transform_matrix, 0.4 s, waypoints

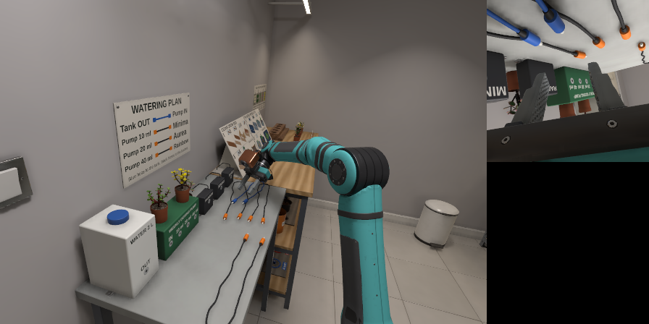R 378 -601 926, 53 58 -62, -74 67 0, 48. Camera 435 368 1420, -4 -93 -35, -100 2 6
matrix: -0.417 -0.738 0.530 0.378 -0.461 0.675 0.576 -0.601 -0.783 -0.004 -0.622 0.926; gripper: 0.048

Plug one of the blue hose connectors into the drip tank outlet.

matrix: -0.404 -0.769 0.496 0.370 -0.481 0.639 0.600 -0.613 -0.778 0.004 -0.628 0.922
